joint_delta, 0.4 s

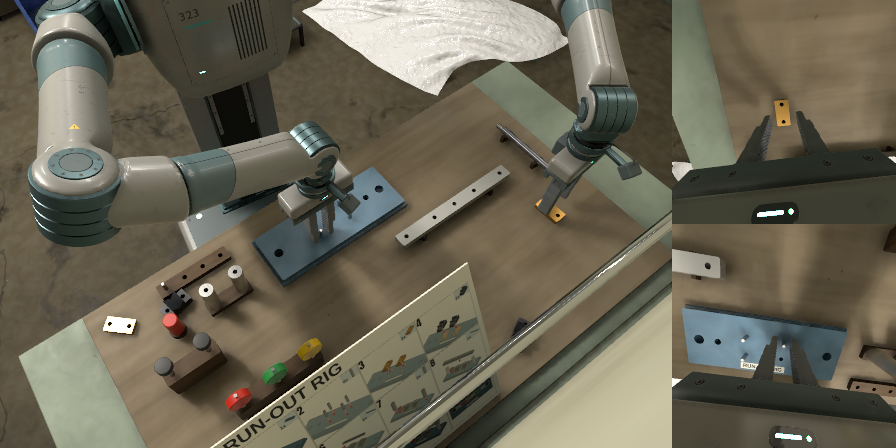R joints 104 12 -112 115 -85 67 -89, 469 16 51, 0 0 -100, 16 -99 0, 23. L joints 90 60 -94 90 90 -85 -136, 626 456 59, 0 -1 -100, 24 -97 0, 46. Torso joints 633. Base. Camera 959 -162 977, -46 20 -87, 45 89 -4

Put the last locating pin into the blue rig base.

R530525524520535521487500 L500500500501500500501500 B500500500
